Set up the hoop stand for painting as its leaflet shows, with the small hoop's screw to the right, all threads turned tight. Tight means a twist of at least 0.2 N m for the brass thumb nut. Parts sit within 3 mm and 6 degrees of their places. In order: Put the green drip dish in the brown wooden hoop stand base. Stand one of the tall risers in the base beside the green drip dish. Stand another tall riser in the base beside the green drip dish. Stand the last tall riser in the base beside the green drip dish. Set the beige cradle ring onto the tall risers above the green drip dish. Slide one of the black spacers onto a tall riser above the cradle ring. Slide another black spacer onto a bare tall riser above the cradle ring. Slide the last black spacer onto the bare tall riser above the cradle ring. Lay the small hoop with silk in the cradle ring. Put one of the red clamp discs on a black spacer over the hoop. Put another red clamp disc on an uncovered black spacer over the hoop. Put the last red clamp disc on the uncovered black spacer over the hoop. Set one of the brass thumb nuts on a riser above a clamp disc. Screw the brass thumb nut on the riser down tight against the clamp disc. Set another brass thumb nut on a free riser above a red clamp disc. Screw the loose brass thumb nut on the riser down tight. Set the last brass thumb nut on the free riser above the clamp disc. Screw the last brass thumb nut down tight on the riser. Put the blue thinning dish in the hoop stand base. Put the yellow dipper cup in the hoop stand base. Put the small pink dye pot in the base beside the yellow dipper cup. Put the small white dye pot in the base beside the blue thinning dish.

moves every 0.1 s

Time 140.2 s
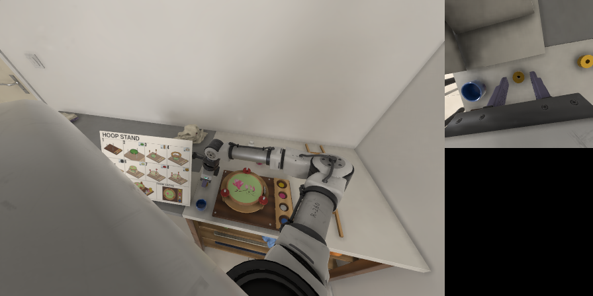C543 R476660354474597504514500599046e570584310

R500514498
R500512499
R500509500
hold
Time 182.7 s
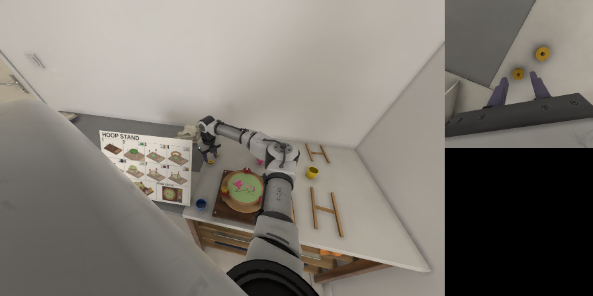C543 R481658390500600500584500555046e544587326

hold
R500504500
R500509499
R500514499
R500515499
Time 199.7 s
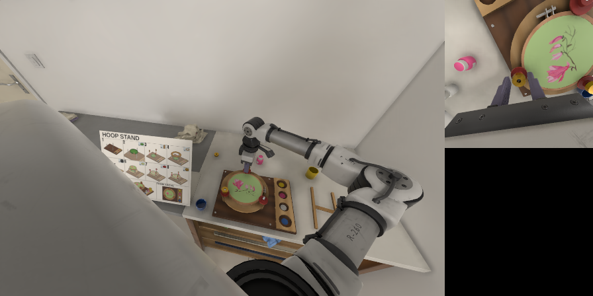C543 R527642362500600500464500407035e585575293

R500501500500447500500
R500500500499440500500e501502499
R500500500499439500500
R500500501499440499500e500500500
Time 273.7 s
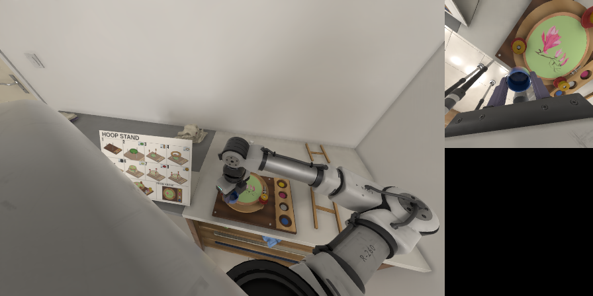C543 R510632319500600500576500565046e591583284

R555494489e524501439
R555496489
R555499489e516495437
R555502489e509488438
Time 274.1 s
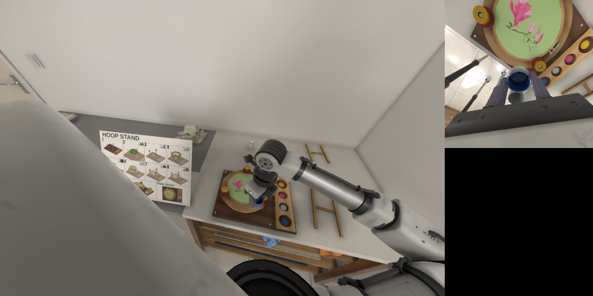C543 R533631315500600500576500565046e600584258

R554506489e506493440
R551512489e502505447
R548517490
R541524491
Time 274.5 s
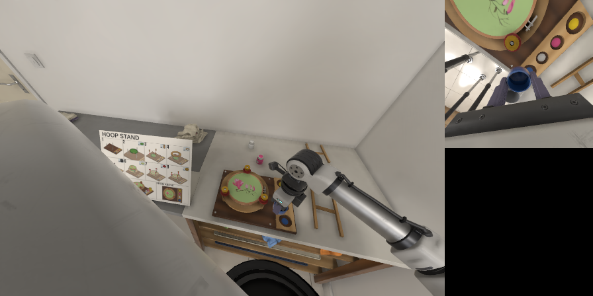C543 R553636311500600501576500565046e601584236

R533527493
R523532495
R515536497
R508533499e497513496
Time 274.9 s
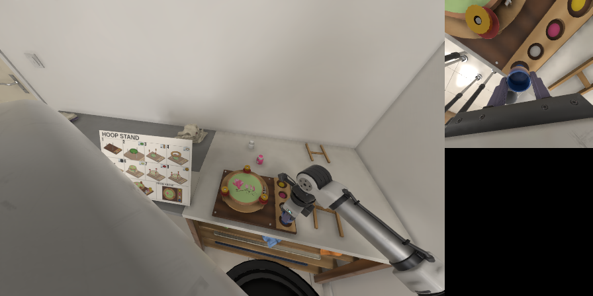C543 R562649310500600500576500565046e600592227

R503524499
R500513500
R499506500499500500500
hold
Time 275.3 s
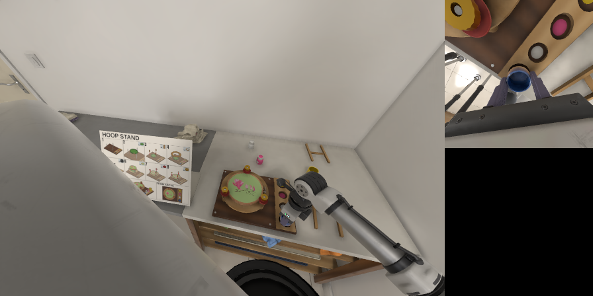C543 R562655310500600500576500566046e599595227

hold
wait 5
R501501500
R501503500
R501505500
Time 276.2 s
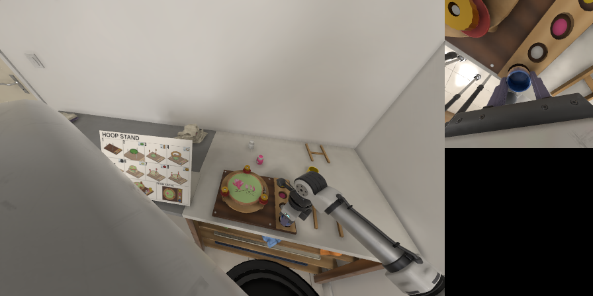C543 R562655310500600500576500565046e599595227

R500505500
R500505500
R499506500
R499506500
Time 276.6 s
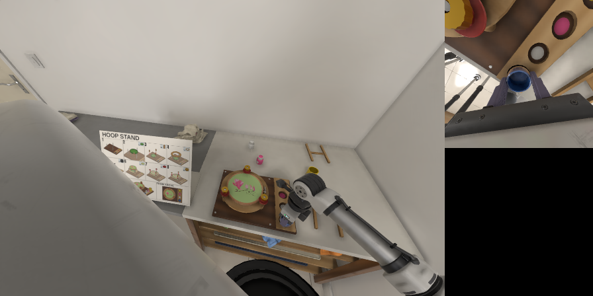C543 R562658310500600500576500565046e599596227

R500506501
R500505501
R500504500
hold
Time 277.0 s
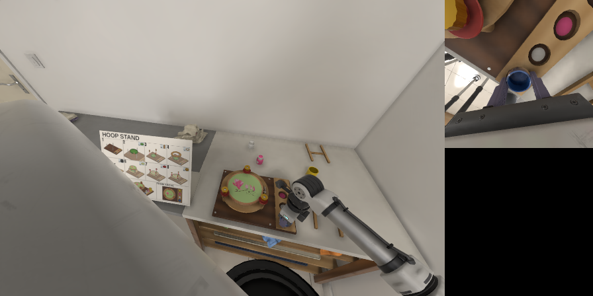C543 R562659310500600500576500565046e599597227

hold
R500500500
hold
R500500500500500500500
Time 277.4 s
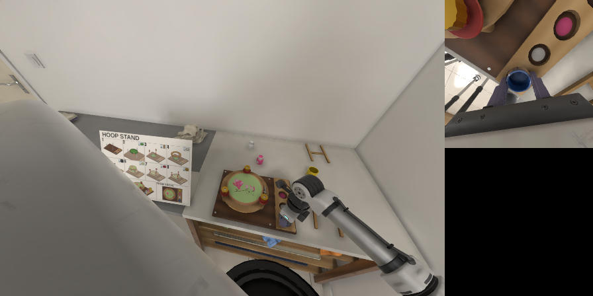C543 R562659310500600500576500565046e599597227

hold
R500500500500500500516
hold
hold
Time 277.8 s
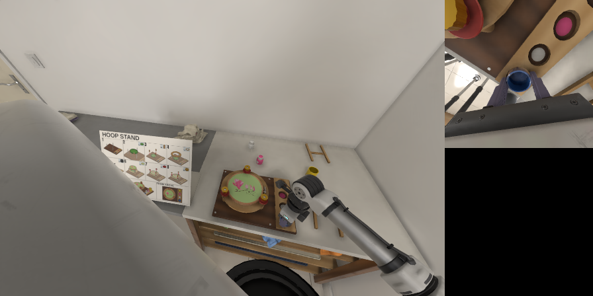C543 R562659310500600500576500565046e599597227

hold
hold
hold
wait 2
R500493500500500500506
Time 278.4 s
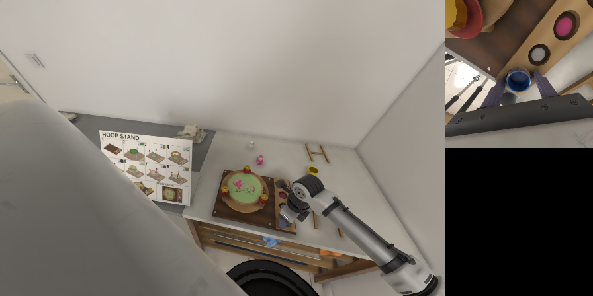C543 R562659310500600500576500565062e599597227

R501486501
R506479507500499500500
R513477515
R524479527500498500500
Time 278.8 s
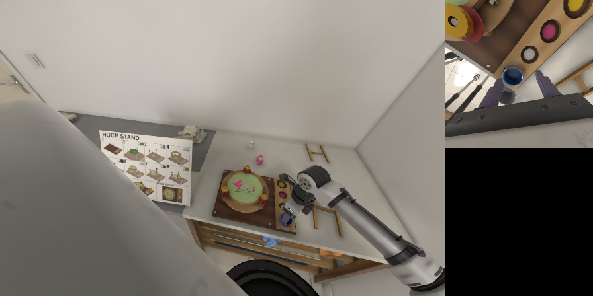C543 R566651314500600500575500566068e600593229

R532484536500498500500
R536489541500497500500e504490529
R537492542500497500500e502492532
R538493542e501493532
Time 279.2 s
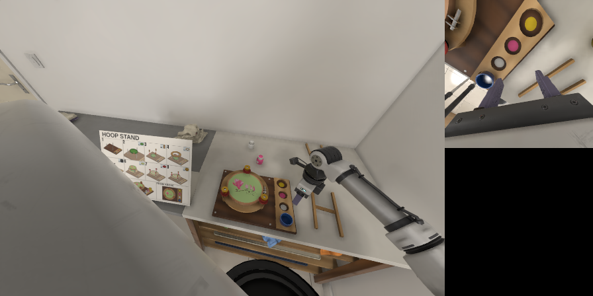C543 R578647328500600499573501569068e601590241

R538494542501498500500e499494535
R538495542501497499500e498496536
R538493543501497499500e497494537
R537494542501497499500e494494539
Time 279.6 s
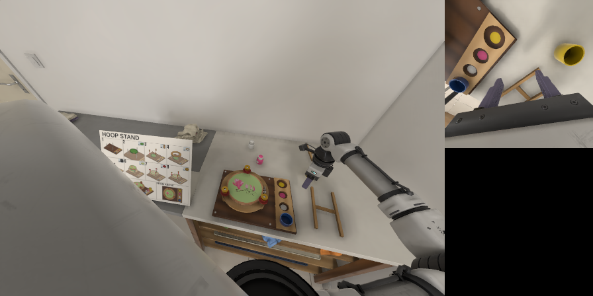C543 R593644345500600500570501571068e600587255

R538493542e492495540
R538496542501498499500e490494543
R536502540500498499500e486498545
R530508534500498499500e486501540
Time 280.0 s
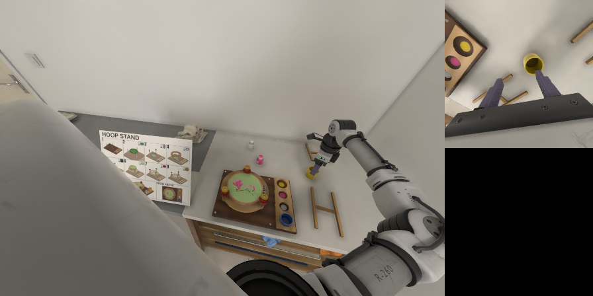C543 R609644364499600499568501574068e596587272

R522513525500498499500
R512518512
R505515505
R501510500501500500500
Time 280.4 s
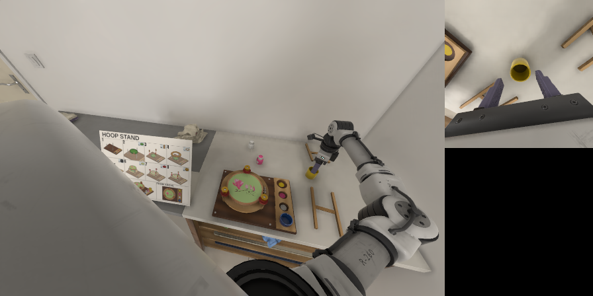C543 R613649369500600500567500575068e592588281

R500504500
hold
hold
hold
R501507501
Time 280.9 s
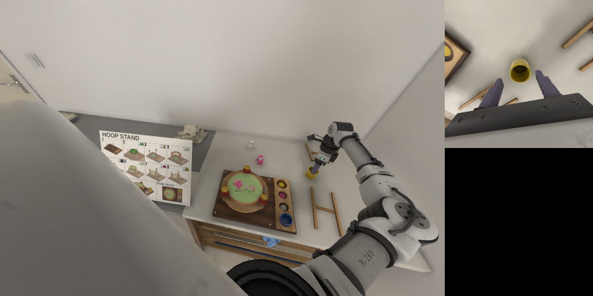C543 R613650369500600500566500575068e592589281

R501513502
R501519503
R501519502
R501515501
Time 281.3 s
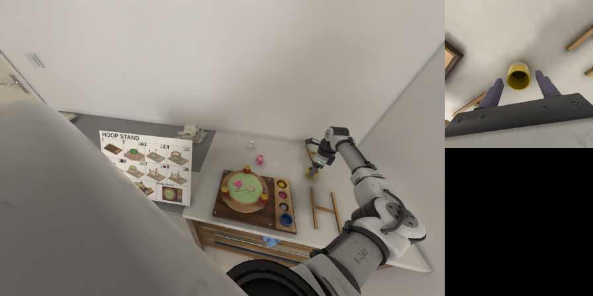C543 R614656370500600500566500575068e591592282

R500510500
R500505500
R500502500
hold
hold
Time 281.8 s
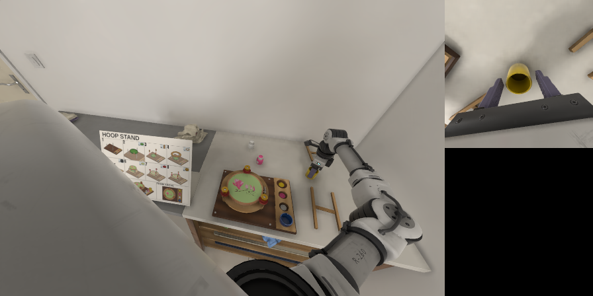C543 R614659370500600500566500575068e591594282

hold
R500500500500500500460
R500500500500500500460
R500500500500500500460
R500500500500500500460
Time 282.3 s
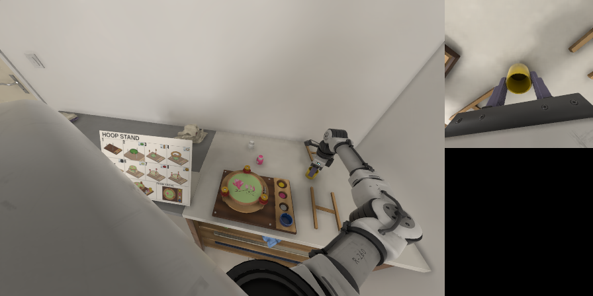C543 R614659370500600500566500575047e591594282

R500500500500500500460
R500500500500500500490
R500496500500500500490
R500489500500500500490
R497483499e503487497
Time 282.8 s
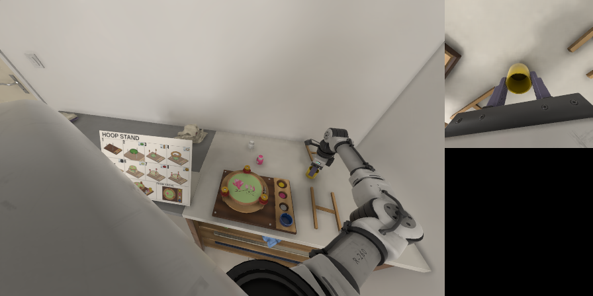C543 R614657370500600500566500575047e591593282

R491480496e505487493
R481480492
R469481488
R460485485
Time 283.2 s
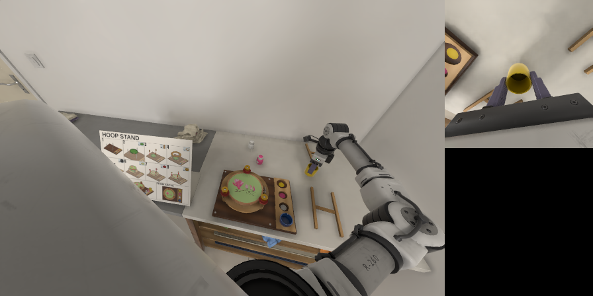C543 R607649367500600501567499575047e594589277

R454488483e508496480
R451491482e507494481
R450493481
R451496482
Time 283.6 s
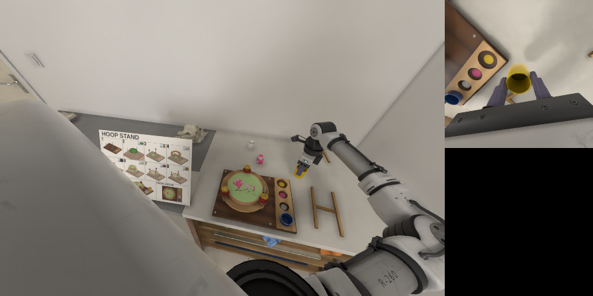C543 R588644360500600501566499575047e597586269

R454499484
R462505486
R473511490
R485514494
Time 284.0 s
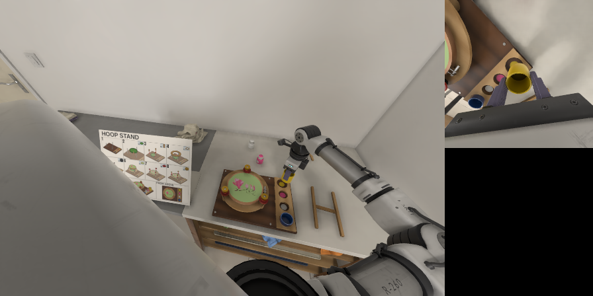C543 R573645354500600500566500575047e598588266

R493515498
R498511499
R500505500
hold
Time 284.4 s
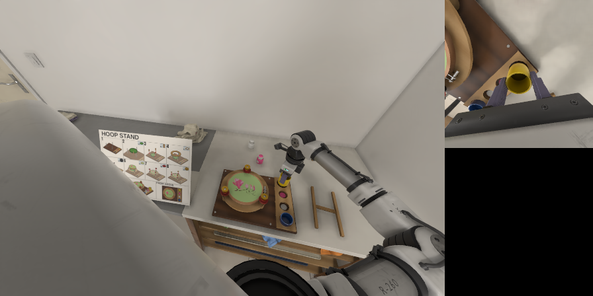C543 R571649353500600500566500575047e598591266

hold
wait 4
R500501500
R500502500
R500503500
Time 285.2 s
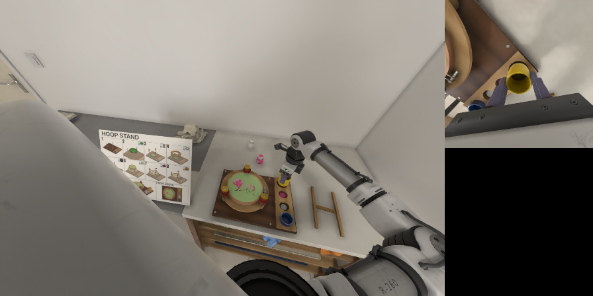C543 R571650353500600500566500575047e598591266

R500504500
R500505500
R500506500
R500505500
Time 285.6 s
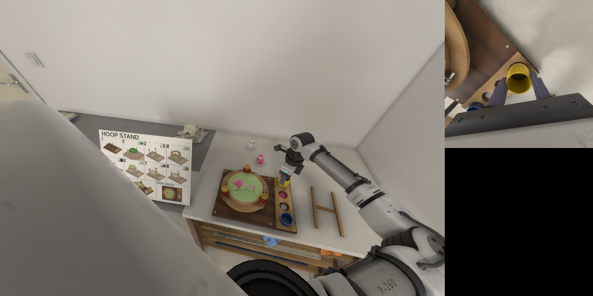C543 R571652353500600500566500575047e597592266

R500505500
R500505500
R500506500
R500504500
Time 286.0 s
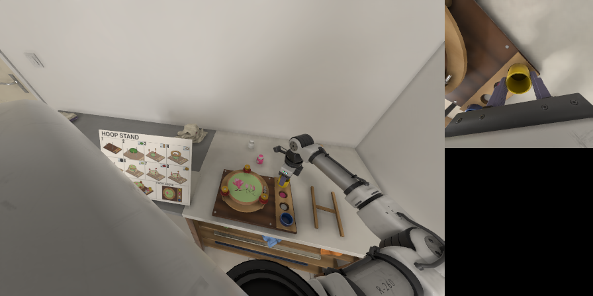C543 R571654353500600500566500575047e597593266

hold
hold
R500500500
hold
hold
hold
R500500500500500500515
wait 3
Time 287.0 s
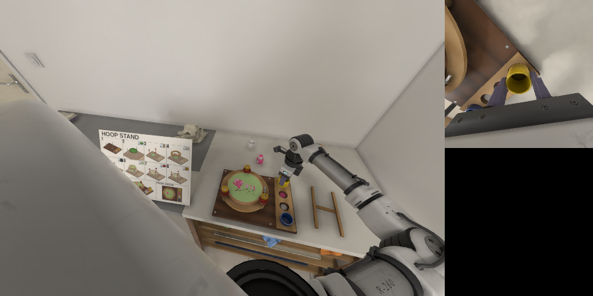C543 R571653353500600500566500575050e597593266

hold
hold
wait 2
R500493500e500492500
R500486501500500499496
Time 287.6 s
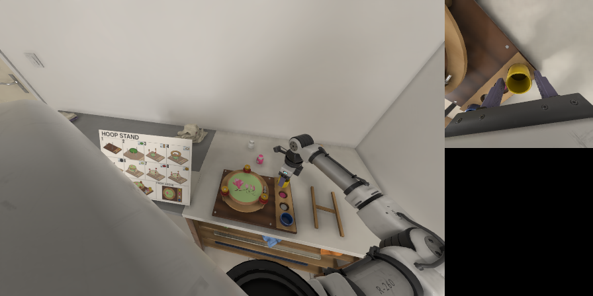C543 R571653353500600500566500575062e597593266

R498480503500501499500
R496480507500502500500
R491480518500504500500
R486483528500506500500
